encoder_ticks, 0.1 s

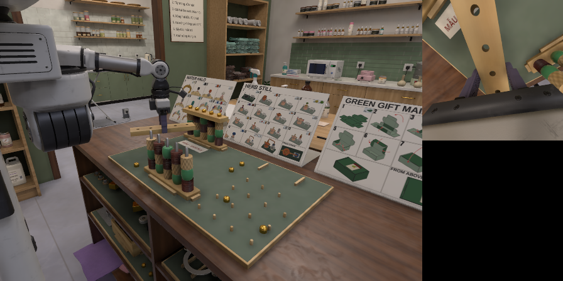R joints -89 109 92 113 74 81 2, 629 236 131, 1 1 -100, -42 -91 -1, 52. Torso joints 605. Base. Camera 137 -560 431, 64 68 -36, 73 -69 1
1039,3286,3093,3333,2889,2966,2070,52,605,0,0,2048

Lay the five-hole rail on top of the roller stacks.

1037,3289,3042,3374,2865,2999,2123,38,605,0,0,2048
